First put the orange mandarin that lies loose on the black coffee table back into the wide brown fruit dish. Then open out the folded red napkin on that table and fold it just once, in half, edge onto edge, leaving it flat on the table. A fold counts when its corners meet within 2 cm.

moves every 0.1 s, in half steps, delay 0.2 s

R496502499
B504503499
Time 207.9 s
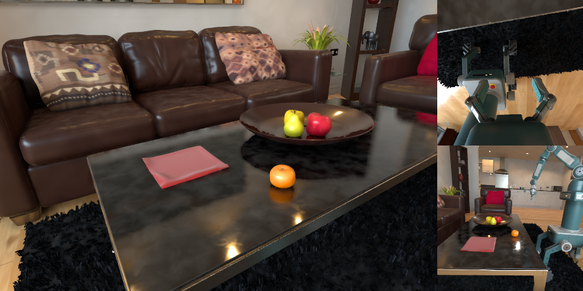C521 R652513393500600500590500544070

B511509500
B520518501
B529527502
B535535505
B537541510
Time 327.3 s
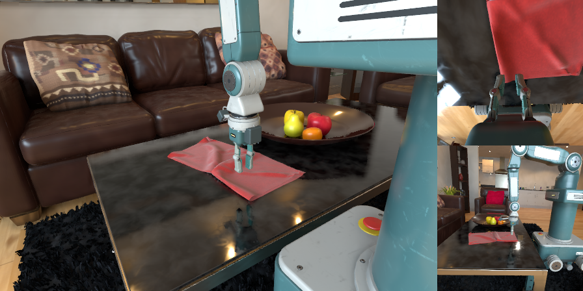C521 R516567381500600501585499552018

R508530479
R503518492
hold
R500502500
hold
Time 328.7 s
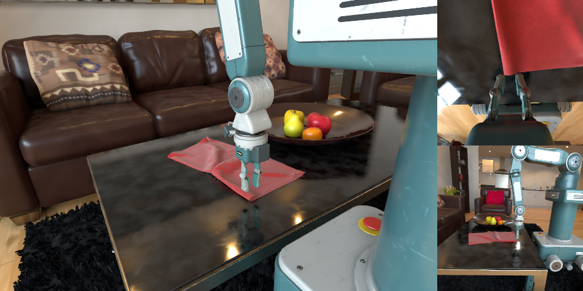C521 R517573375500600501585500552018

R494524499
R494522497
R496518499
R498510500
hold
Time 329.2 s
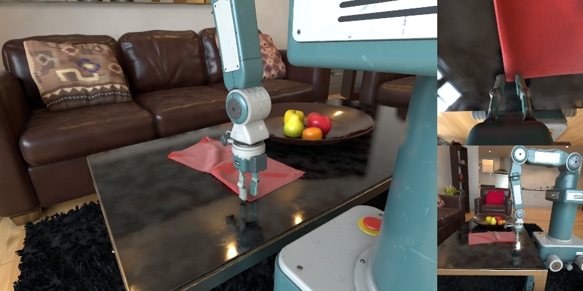C521 R516578374500600501585500552018

R502502500
R502502500500500500482
hold
hold
hold
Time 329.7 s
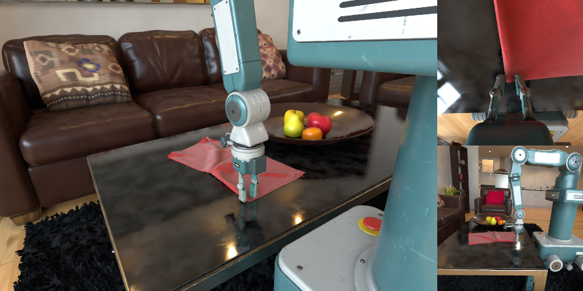C521 R516579374500600501585499552007

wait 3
R502504500
hold
R500504500
R501506494
R501506484
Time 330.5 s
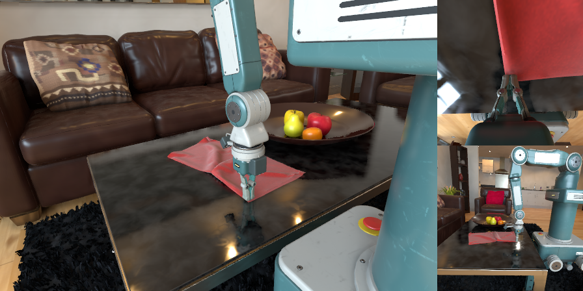C521 R516579374500600500585499552000

R502506474
R503506470
R504506466498500502500
R504504466
R503504468
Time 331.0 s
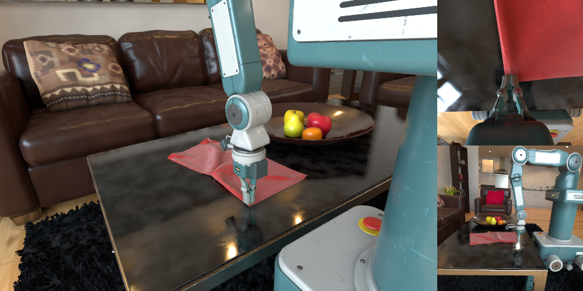C521 R516579370500600501585499552000

R503506472500500500500
R504506478
hold
hold
hold
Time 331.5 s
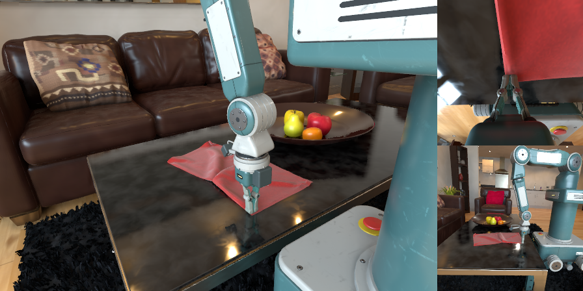C521 R517579362500600500585500552000

R500492502
R497480508
R493470515
R493466517500502500530
R493474517500514500500
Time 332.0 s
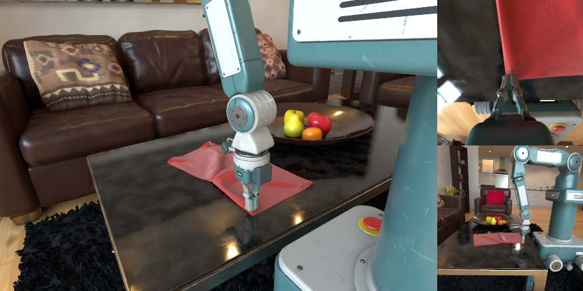C521 R516576363500600500585500552000

R493488517500524500500
R493496519500530500500
R492498521500532500500
R492498521500532500500
R490500521500534500500
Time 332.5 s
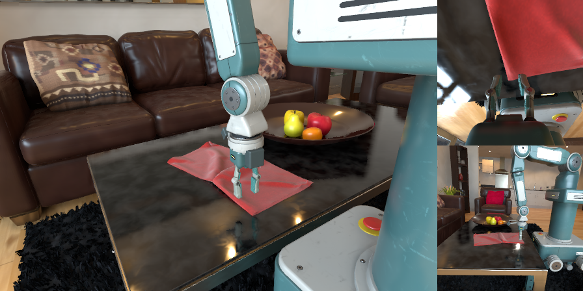C521 R514571368500600500592500538030

R490502523500534500500
R490502521500532500500
R492500521500532500500
R492500523502532500500
R490500521502532500500
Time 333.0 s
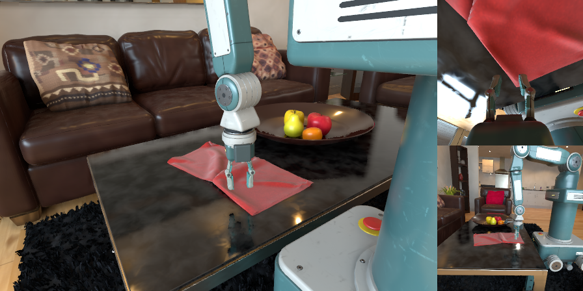C521 R511571374500600500600500504030

R490500521500532500500
R490500523500532502500
R492502521500532502500
R492502521502534502500
R490500521504532503500
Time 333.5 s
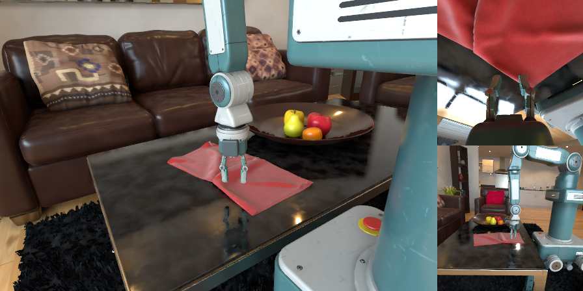C521 R508570380500600500597500476030

R490500523504532503500
R490500523502532502500
R492500521496532497500
R492500521491532492500
R492502521495534495500
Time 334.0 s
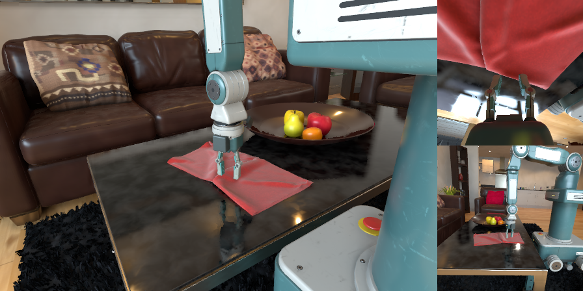C521 R505570386499600502583502445030

R490502521500532500500
R490504523504526503500
R490510523504520503500
R490514523
R493516519
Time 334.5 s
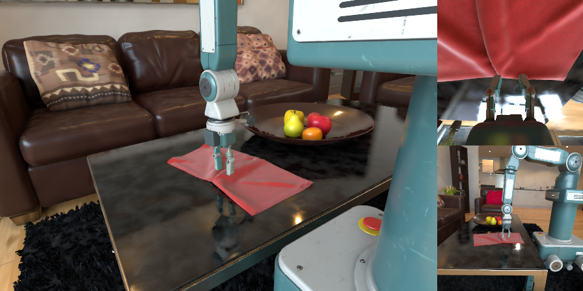C521 R502570392500600500564499423030

R496510511500500500500
hold
hold
hold
R499508496500500500504
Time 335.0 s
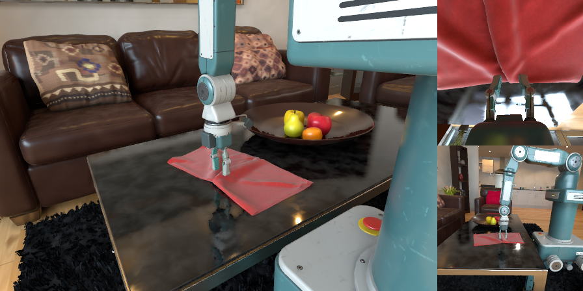C521 R501573396500600500562500422030

R497516491
R497518491
R497516493
R499510496
R500504498
hold
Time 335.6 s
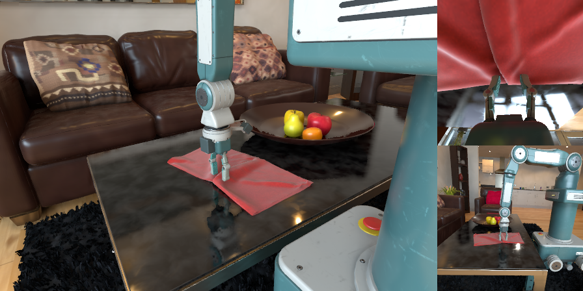C521 R500576394501600500562499422034

hold
R502504500
R502506500
R502508500
R500508500
R500508500
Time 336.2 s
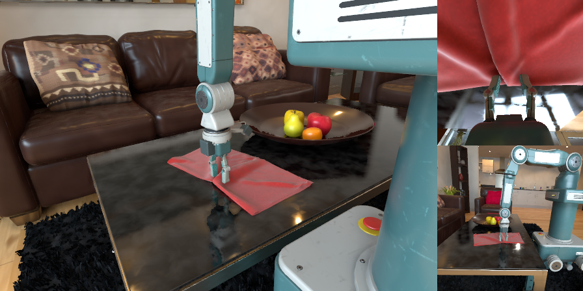C521 R500577394500600500562499422034

R500506500
R502506500
R502506500
R502506500
R500506500
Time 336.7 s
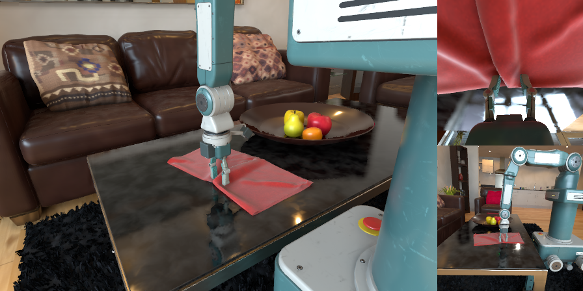C521 R500579394500600500562499422034

R500506500
R500506498
R502502500
hold
hold
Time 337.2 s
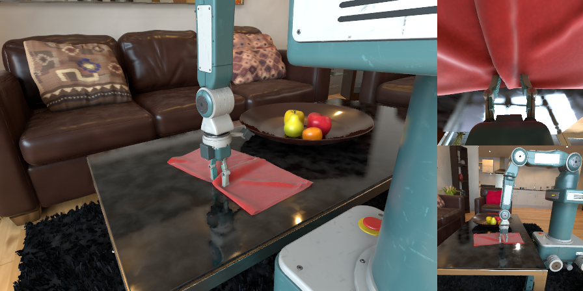C521 R500579394500600500562500422034

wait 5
R500504498500500502504
hold
R502506500500500500507
R502506500
R502506500500500500504
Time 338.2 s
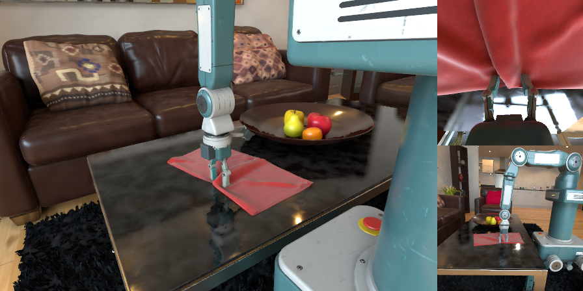C521 R500579394500600500562500422038

hold
R500506500500500500504
hold
R502506498500500500505
R502506498
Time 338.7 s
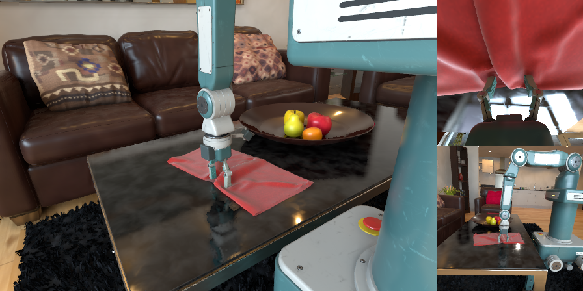C521 R500580394500600500562500422049

R500506500500500500504
hold
R502504500500500500505
R502506500
R500506500500500500504
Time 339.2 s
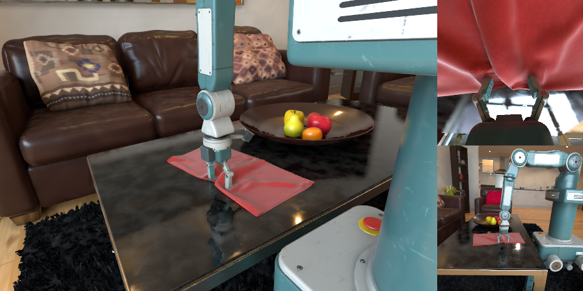C521 R500581394500600500562500422058

R500506500
R502506500500500500505
R502506500
hold
R500504500
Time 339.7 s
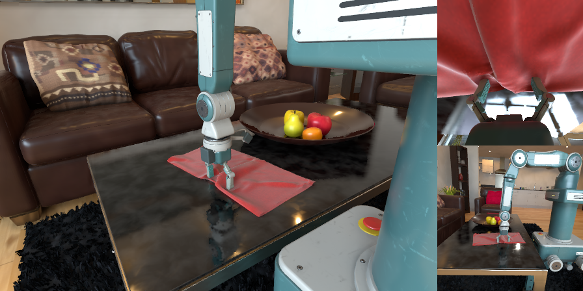C521 R500582394500600500562500422070

hold
hold
R502494500
R502484500500500500490
R505472505500500500490
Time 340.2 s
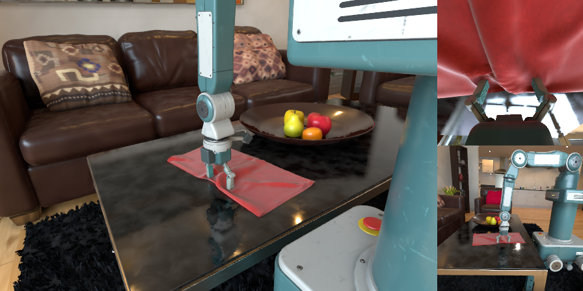C521 R500582394500600500562500422070

R509466510500500500465
R515474517
R521486522
R521492522
R515496519
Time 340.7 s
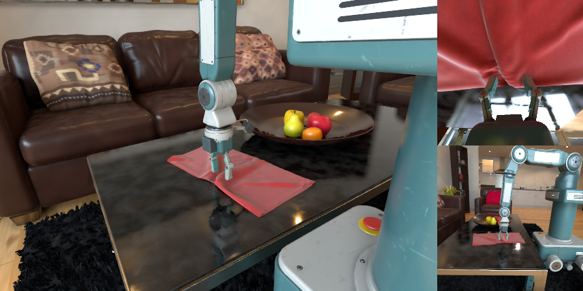C521 R502575396500600500562500422037

R509500510
hold
hold
hold
R502504500
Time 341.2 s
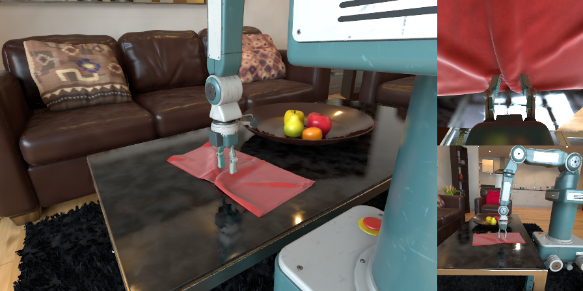C521 R505574400500600500562500422034

R502508500
R500512500
R500512500
R500512502
R500512502
R500512500
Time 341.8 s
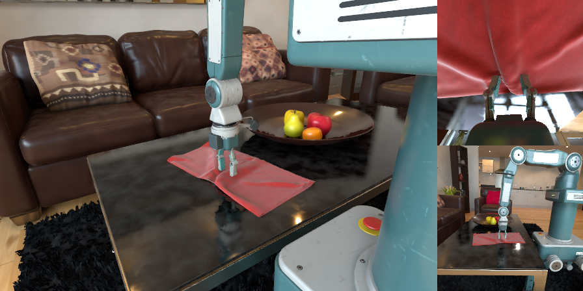C521 R505576400500600500562500422034

R502510500
R502506500
R500506500
R500506500
R500506500
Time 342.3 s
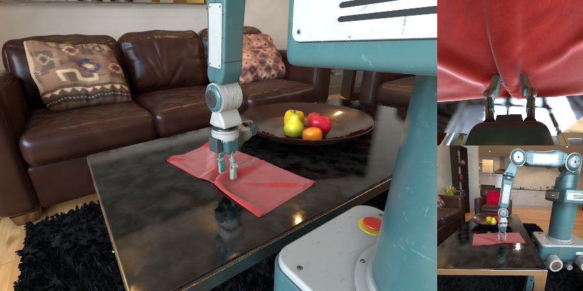C521 R505578400500600500562500422034

hold
R502506500
R502506500
R502506500
R500502500
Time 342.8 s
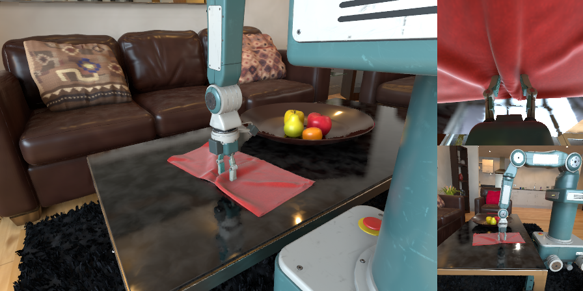C521 R505579400500600500562500422034

hold
hold
R502502498
hold
hold
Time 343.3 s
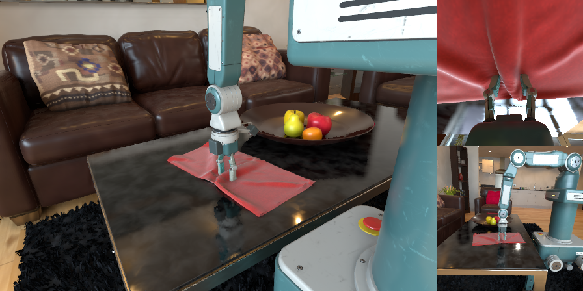C521 R505579400500600500562500422034

hold
R500504500
R500506500500500500504
hold
R502506500500500500506
R502506500
R502506500500500500505
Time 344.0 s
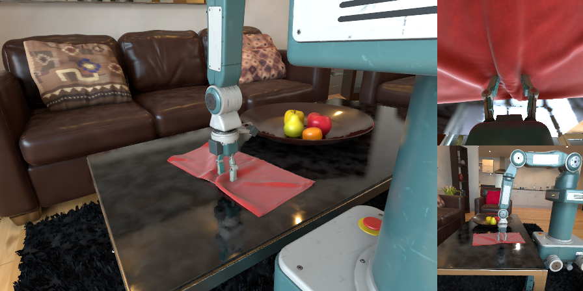C521 R505579400500600500562500422040

hold
R500506498500502500504
hold
R502506500500500502504
R502506500
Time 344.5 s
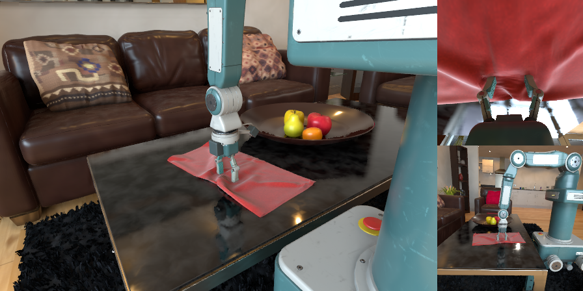C521 R505580400500600500562500421050

R500506500500500500505
R500506500
R500506500500500500505
hold
R500504500
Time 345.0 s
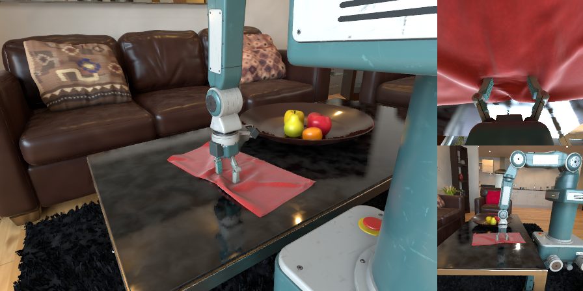C521 R505581400500600500562500421060

hold
R502504500
hold
hold
hold
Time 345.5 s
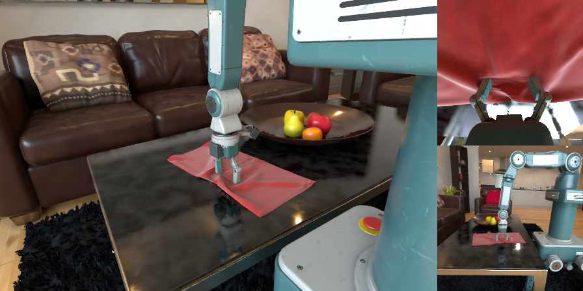C521 R505581400500600500562500421063

R503504494
R504504487500500500497
R508504479500500500508
R508504475
R508506477498500500510
R507504481500500500490
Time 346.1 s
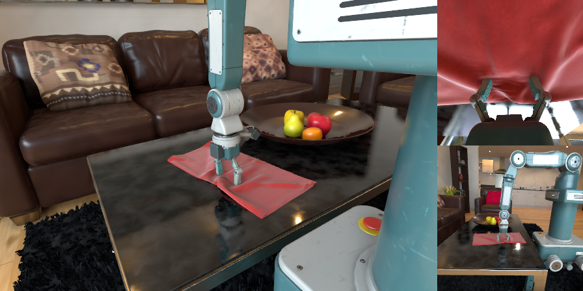C521 R506581397500600500562500421062

R506502489500500500493
hold
hold
hold
hold
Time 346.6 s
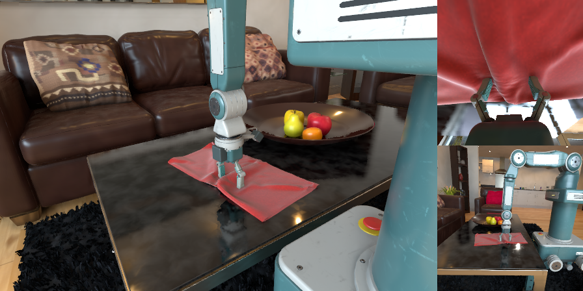C521 R507581394500600500562500421061

hold
R501490504
R498476512500498500490
R493460529500496500460
R490452547502490500460
R484466570504480503460
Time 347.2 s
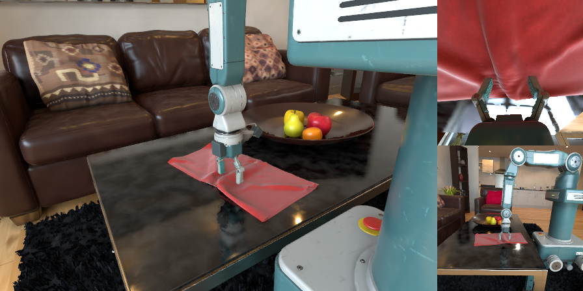C521 R506577396500600500562500422054

R479486590506470503470
R477496598506466501500
R477496600506466501500
R477496600506466501500
R475498597508468501500
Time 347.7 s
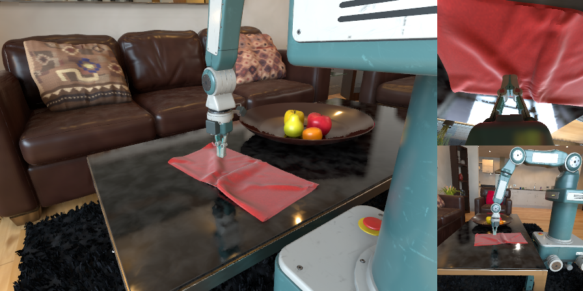C521 R500571421498600504581504442000

R477504587506474501500
R483510576504480501500
R489516555504488501500
R492518533
R495512515
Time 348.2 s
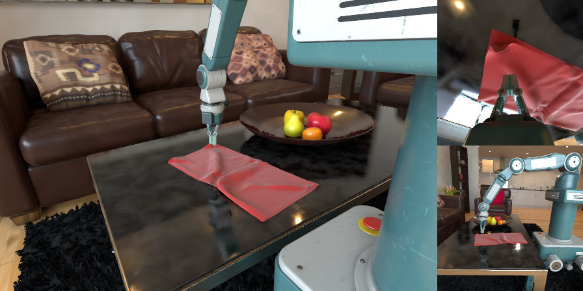C521 R495571442496600507592506461000

hold
hold
hold
R499510506507500493500
R496518511515502486500
R495520515519502483500
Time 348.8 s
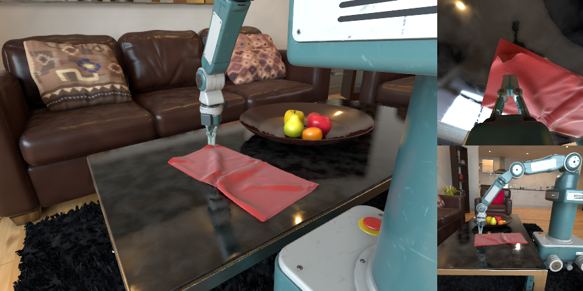C521 R494573445496600508592507462000

R499516520519502483500
R503512521512500490500
R507506521
R510502524502500500500
R510504524
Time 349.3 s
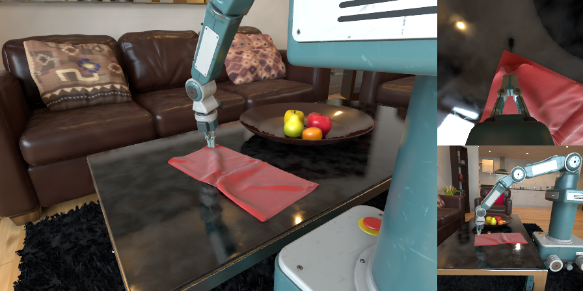C521 R494577449509597522592500461000

R509506520
R506508513
R503504509
hold
hold
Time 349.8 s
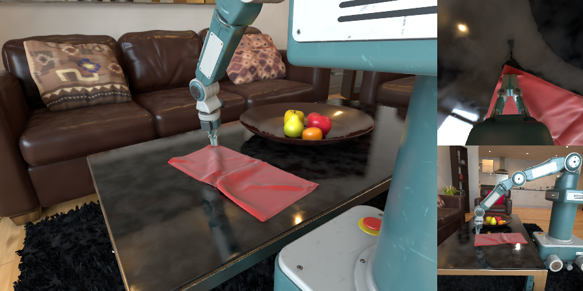C521 R496578454509597522592500461000

R500502502
hold
R500504502
R500506502
R500508502
R501508504
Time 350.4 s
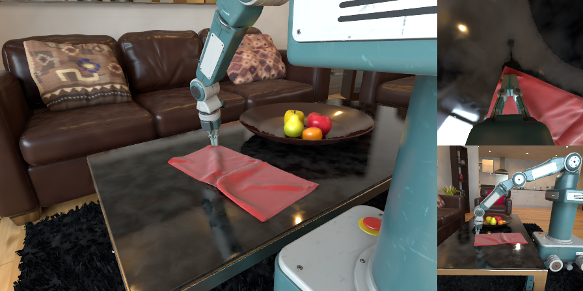C521 R496578454509597522592500461000

R502508502
R502508502
hold
hold
hold
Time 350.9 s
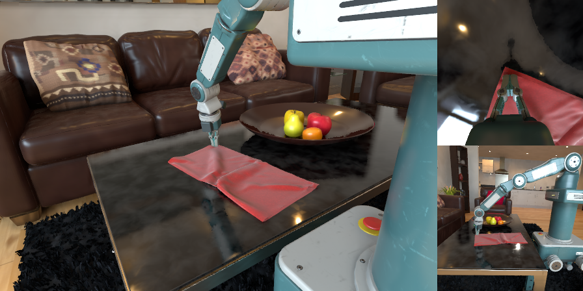C521 R496579455509597523592500461000

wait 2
R502492498
R505478493
R513462482500504502500
R524454468498510502500
R537466451497520506500
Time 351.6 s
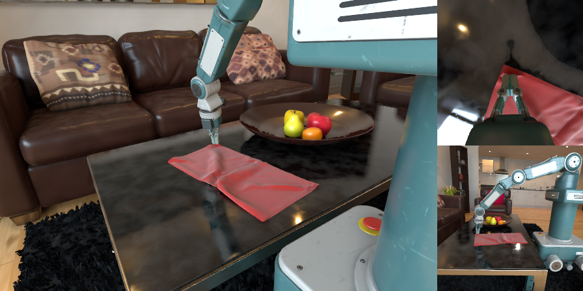C521 R498574453509597522592501460000

R545488437496528510500
R548498433494530511500
R545500439492528513500
R545502441489528516500
R545502439489528516500
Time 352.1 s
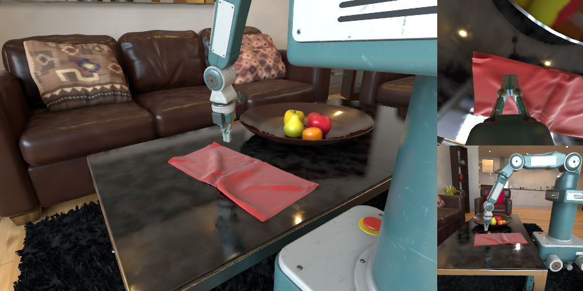C521 R508569439506598517581505442000

R547500437490530512500
R548500433490532510500
R550502431491532505500
R552502430492532501500
R553502428496534501500
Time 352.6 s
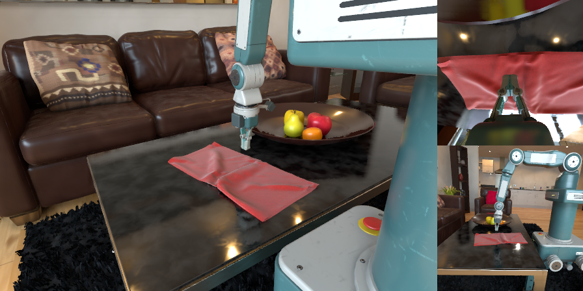C521 R521569421497600508560508420000

R552500430500534502500
R552500430498534500500
R552500430492534499500
R552502430492532499500
R552504432494532499500
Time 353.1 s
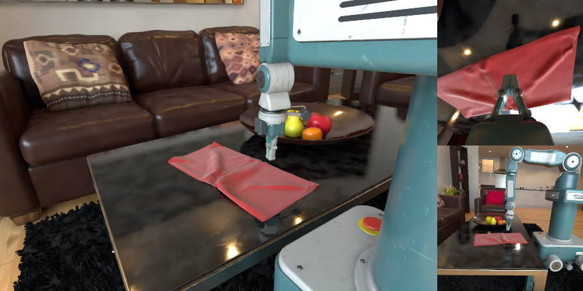C521 R537569400499600504528504404000

R545514441494526499500
R534526453496518499500
R524536466
R518542475500502500500
R518534487
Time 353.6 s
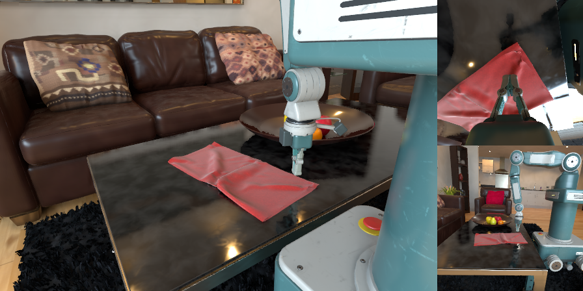C521 R547573386500600500508500400000

R521520493
R522510500
R524504500
R522504502
R516506501
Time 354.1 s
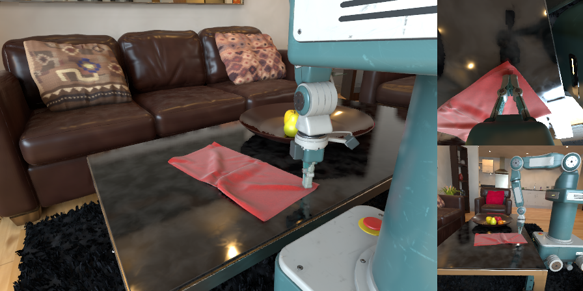C521 R553579383500600500508500400000

R508506499
hold
hold
hold
R500504500
hold
R500506500
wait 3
R500504500
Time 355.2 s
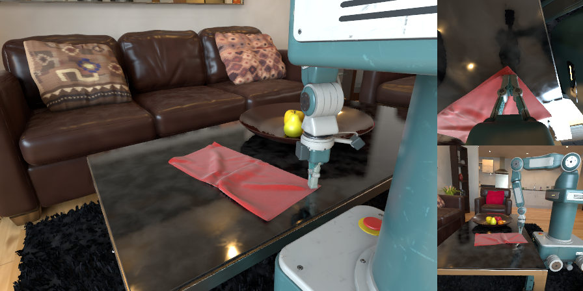C521 R556579383500600500508500400000

hold
R500506500
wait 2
R500494500500500500540
R500482500
R500468498
R502458498
R502462500
R500474500
